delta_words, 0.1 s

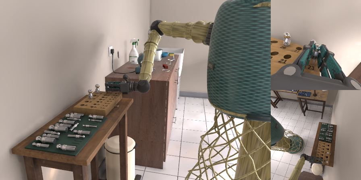R -173 424 1381, -97 7 24, 24 0 97, 22. Camera 510, 0 31 95, 100 0 0

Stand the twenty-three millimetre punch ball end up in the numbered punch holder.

R right 1 down 11 tipaway 0 close 22
